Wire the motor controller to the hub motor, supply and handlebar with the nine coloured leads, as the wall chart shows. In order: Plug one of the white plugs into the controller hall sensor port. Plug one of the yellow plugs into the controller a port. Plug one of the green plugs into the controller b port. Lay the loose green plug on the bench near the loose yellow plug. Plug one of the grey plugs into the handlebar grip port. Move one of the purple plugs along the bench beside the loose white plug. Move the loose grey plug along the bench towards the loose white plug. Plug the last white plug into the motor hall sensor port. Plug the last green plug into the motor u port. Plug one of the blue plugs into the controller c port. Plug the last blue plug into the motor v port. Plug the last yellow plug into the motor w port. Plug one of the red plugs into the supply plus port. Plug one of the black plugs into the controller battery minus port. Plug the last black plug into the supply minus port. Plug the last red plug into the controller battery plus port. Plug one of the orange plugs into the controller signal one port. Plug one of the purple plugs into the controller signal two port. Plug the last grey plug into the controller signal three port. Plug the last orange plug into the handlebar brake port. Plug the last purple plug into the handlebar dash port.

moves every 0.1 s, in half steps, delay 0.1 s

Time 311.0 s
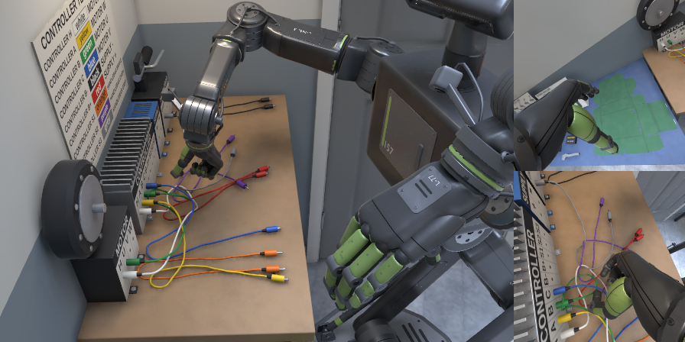C538 R454669458446584498563542565016t517525606i517569607m506544574r490541565l479539560e487602506 L528599333499600501597500526096t515512623i521394624m504394625r487393622l472396602e620578316

R547500475510566490500
R545500475508566489500e489508453
R543498477505566489500e493508465
R543498477503566490500e495510477
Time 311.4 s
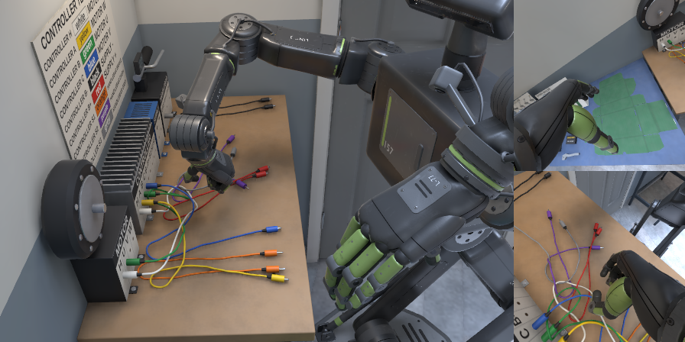C538 R464670453459587528590533529016t517525606i517569607m506544574r490541566l479539560e485603496 L528599333499600501597500526096t515512623i521394624m504394625r487393622l472396602e620578316

R543498477501564488500
R542498478501564488500
R542500478499566487500
R542500478498566486500
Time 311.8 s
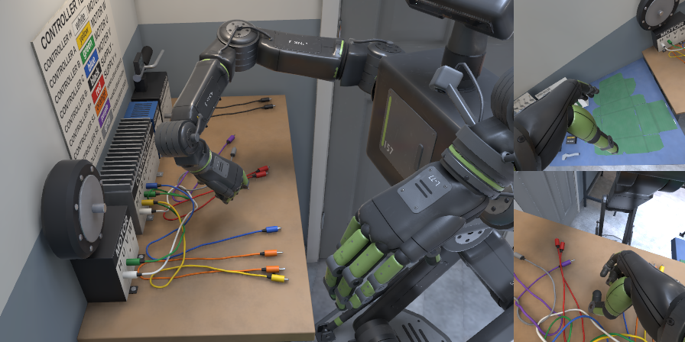C538 R475669448485589543595524483016t517525606i517569607m506544574r490541566l479539560e484606495 L529599333499600501597500526096t515512623i521394624m504394625r487393622l472396602e620578316

R544498480496566488500
R547498479495564489500
R547504479493564490500
R549510479491566489500
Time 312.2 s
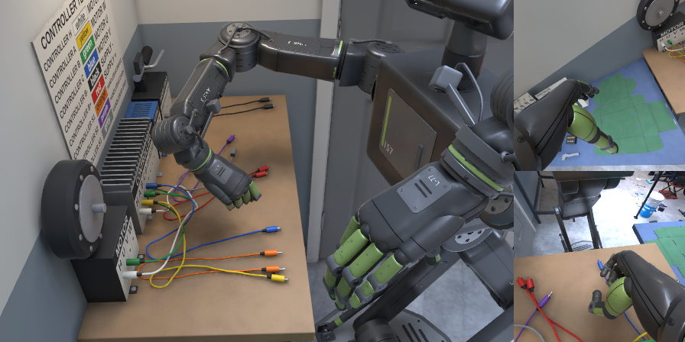C538 R485670442514590541578515439016t517525606i517569607m506544574r490541566l479539560e486609503 L528599333499600501597500526096t515512623i521394624m504394625r487393622l472396602e620578316

R549518479490566490500
R547530479489566492500
R542546483489562495500
R533558489489556495500
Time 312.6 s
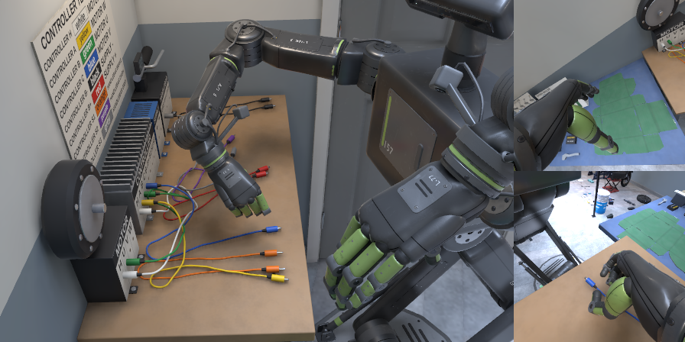C538 R496675436537590522540506409016t517525606i517569607m506544574r490541566l479539560e490614517 L529599333499600501597500526096t515512623i521394624m504394625r487393622l472396602e620578316

R521560495492540497500
R510552500494522501500e508518516
R504530501
R502508501497502500500
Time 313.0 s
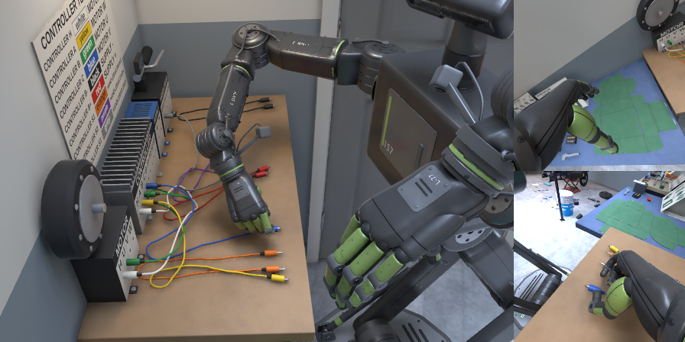C538 R500687435542590508516501401016t517525606i517569607m506544574r490541566l479539560e492618522 L529599333499600501597500526096t515512623i521394624m504394625r487393622l472396602e620578316

R502500501
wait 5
R500498503
hold
hold
hold
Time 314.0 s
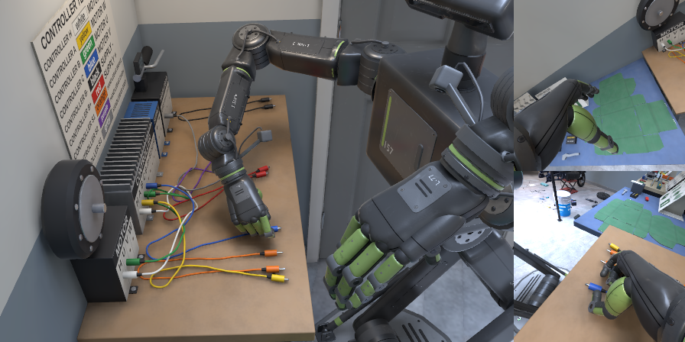C538 R500687435542591507516500401016t517525606i517569607m506544574r490541566l479539560e492619522 L529599333499600501597500526096t515512623i521394624m504394625r487393622l472396602e620578316

R502512504t500505500i500495500
R501524506
R502526504500498500500
R500518503i500495500
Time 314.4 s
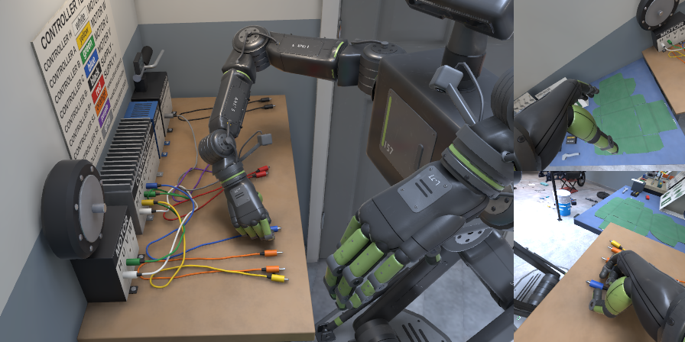C538 R500691435542590507517500401010t517529606i518564608m506544574r490541566l479539560e492621522 L529599333499600501597500526096t515512623i521394624m504394625r487393622l472396602e620578316

R502508501t500501500
Rt500502500i500495500
Rt500503500i500495500
Rt500504500i500495500
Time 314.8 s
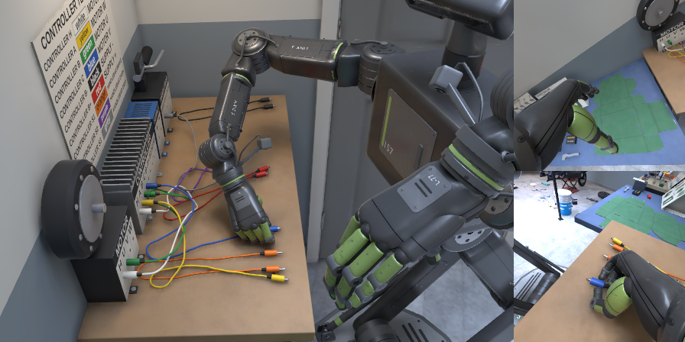C538 R500693435542590508517500401005t517532606i518559608m506544574r490541566l479539560e492621522 L529599333499600501597500526096t515512623i521394624m504394625r487393622l472396602e620578316

Rt500502500i500497500
Rt501503498i501496497m500500499l500500499
Rt502508496i502492495m500500497r500500497l500500497
Rt502511494i503489493l501500497
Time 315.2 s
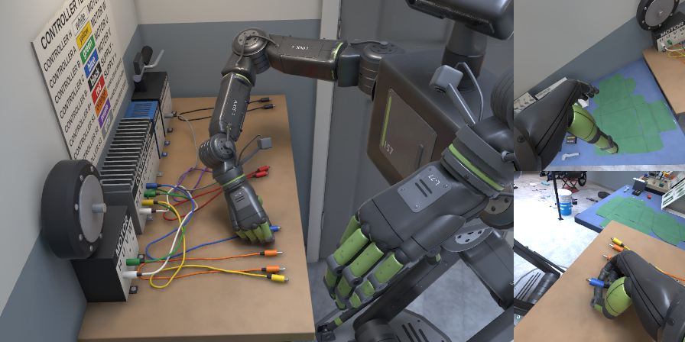C538 R500693435542591508517500401002t518533606i519557607m506544573r490541565l478539559e492621522 L529599333499600501597500526096t515512623i521394624m504394625r487393622l472396602e620578316

R502496501t501513493i502488492m500500497r500500497
R500476503t502518490i502483489m500500497r500500497l501501498
R497454500502494501500t503519489m500500497l501500498
R492438494506474502500t505520488i499482489m500500497r500500497l500500498
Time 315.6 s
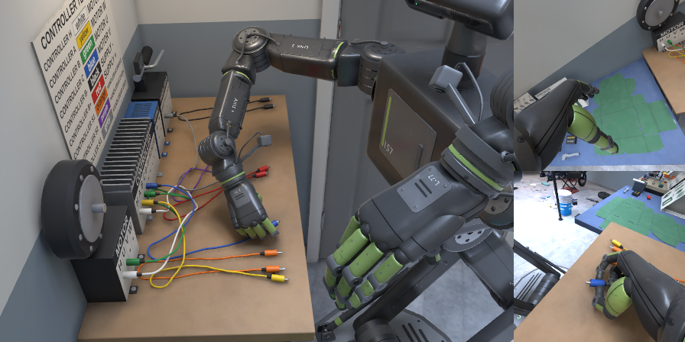C538 R499688435542591508518501402001t516534606i520556607m506544569r490541561l479540556e492619522 L528599333499600501597500526096t515512623i521394624m504394625r487393622l472396602e620578316

R485434490509454501500i502481488m500500497r500500497l500500498
R476442485510442503500m500500497l500500498
R468452480511436505500
R463464479511434508500i504481487m500500497r500501498l500501498
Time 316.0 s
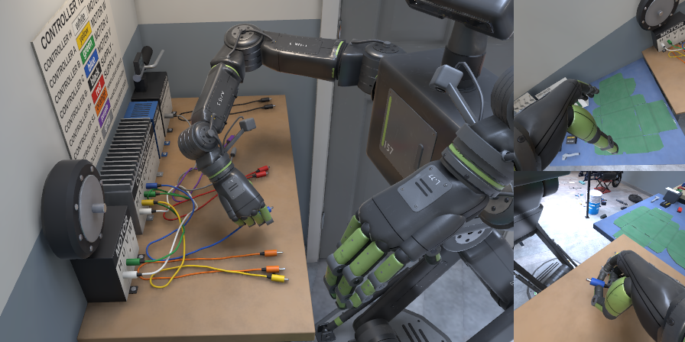C538 R494676433531590530555508417001t517534606i519556608m506544566r490540558l479540553e486613506 L528599333499600501597500526096t515512623i521394624m504394625r487393622l472396602e620578316

R461476479511432508500
R461484479510434510500
R463490479507434510500m500501499r499501499l500501499
R462496481506434512500
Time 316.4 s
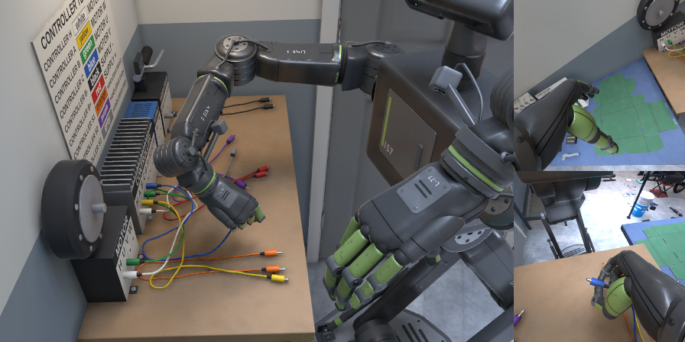C538 R484672428506589545587517454001t517534606i519556608m506544563r490541557l478541552e483610483 L528599333499600501597500526096t515512623i521394624m504394625r487393622l472396602e620578316

R463498483506434512500
R463498483504434512500
R464500485501434513500
R464500485500434514500
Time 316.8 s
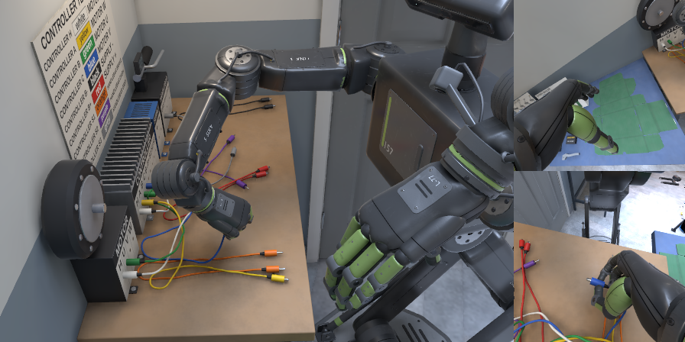C538 R475672424476587543597526500001t517534606i519556608m506545563r490542556l478542551e485609468 L529599333499600501597500526096t515512623i521394624m504394625r487393622l472396602e620578316

R464498485500434514500
R464498485496434512500
R463500486495434511500
R463500486494434513500e504474498
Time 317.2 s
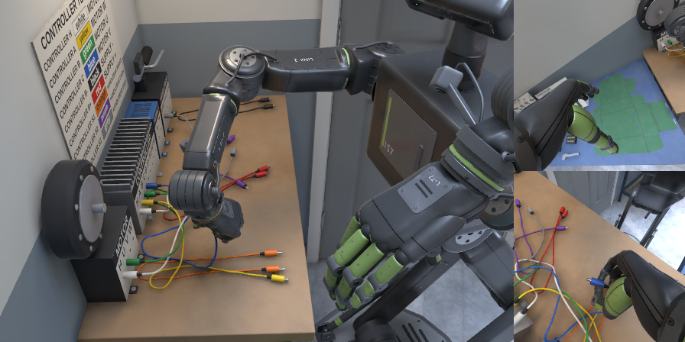C538 R466672420451584523582535545001t517534606i519556608m506545563r490542556l478542551e486606464 L529599333499600501597500526096t515512623i521394624m504394625r487393622l472396602e620578316

R462500485492434511500e501476508
R459502485491434509500
R455506488490434507500
R452508488488436506500
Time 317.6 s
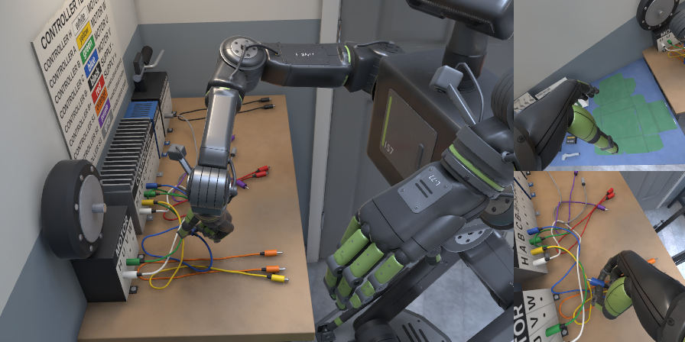C538 R456673415441580490548544576001t517534606i519556608m506545563r490542556l478542551e486602467 L529599333499600501597500526096t515512623i521394624m504394625r487393622l472396602e620577316

R449512489488436504500
R446518489488438504500
R447524492489444502500
R452528495492460501500
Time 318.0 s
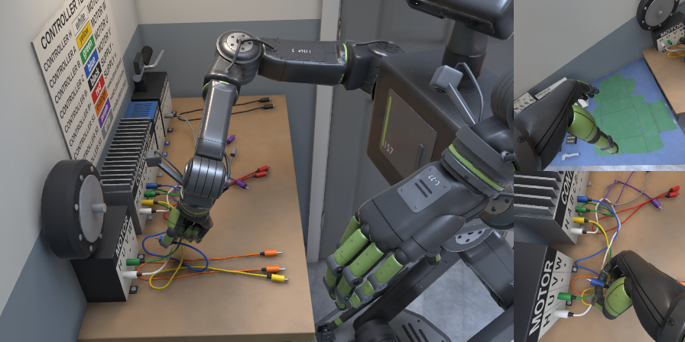C538 R445677411452577458509552585001t517534606i519556608m506545563r490542556l478542551e484604476 L528599333499600501597500526096t515512623i521394624m504394625r487393622l472396602e620577316

R460526498496478502500
R477514501497490500500
hold
R502498504
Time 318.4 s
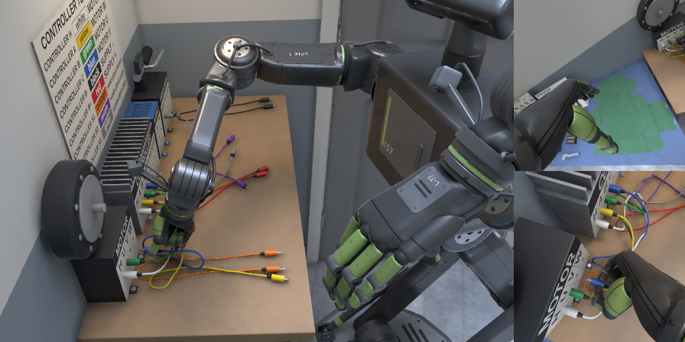C538 R439681410456576452500554584001t517534606i519556608m506545563r490542556l478542551e484607478 L528599333499600501597500526096t515512623i521394624m504394625r487393622l472396602e620578316

R503498502
hold
hold
R496496502499498494500
R490494503499496487500
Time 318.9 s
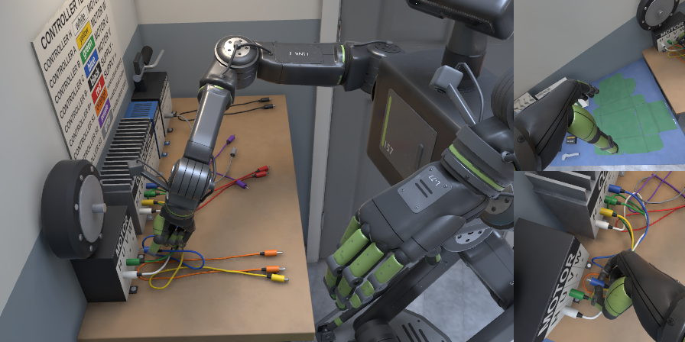C538 R439681410456576451500554584001t517534606i519556608m506545563r490542556l478542551e484608478 L529599333499600501597500526096t515512623i521394624m504394625r487393622l472396602e620578316

R488494504499496487500
R489496502500496493500
R489498502
R490498503
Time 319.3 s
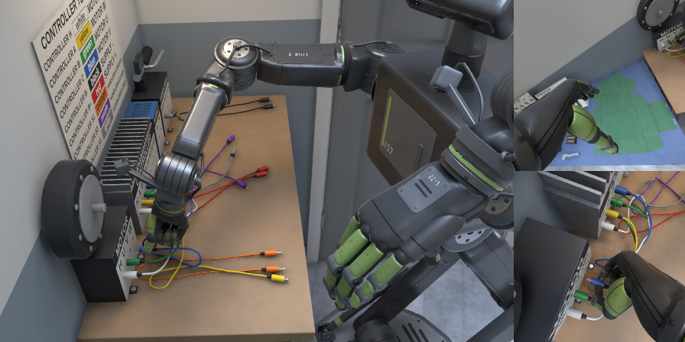C538 R436680410464579450502554584001t517534606i519556608m506545563r490542556l478542551e484608478 L528599333499600501597500526096t515512623i521394624m504394625r487393622l472396602e620578316

R492498501t503521487i505480486r500501499
R493498503
R496498502500502500500
R496496502
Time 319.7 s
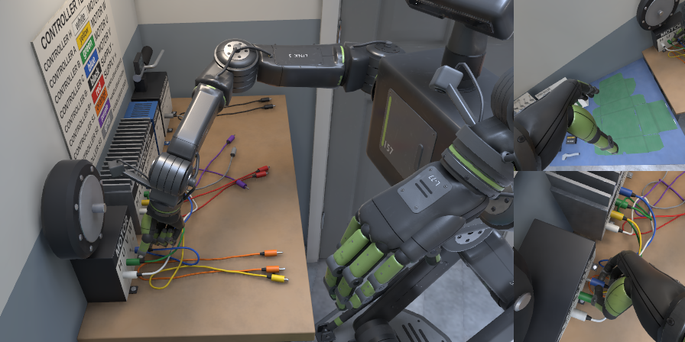C538 R434680410463579450502554584001t517534606i519556608m506545563r490543556l478542551e484609477 L529599333499600501597500526096t515512623i521394624m504394625r487393622l472396602e620578316

R497496500500502500500
R497498500500502500500
R496498502498502499500
R496496502498502499500
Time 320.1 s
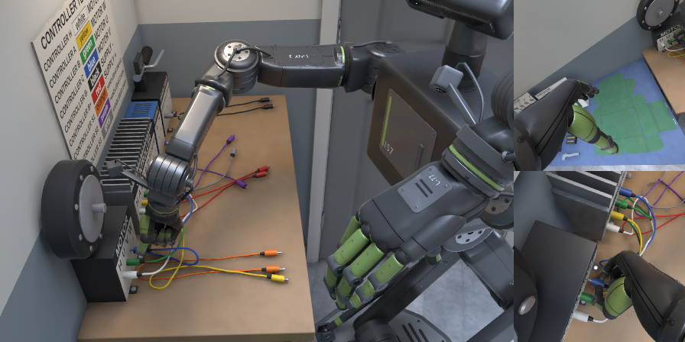C538 R434681410463579451504554584001t517535606i519556608m506545563r490543556l478542551e484609476 L529599333499600501597500526096t515512623i521394624m504394625r487393622l472396602e620578316

R496496502500502500500
R496498502
R494498501
R493498503500500500500
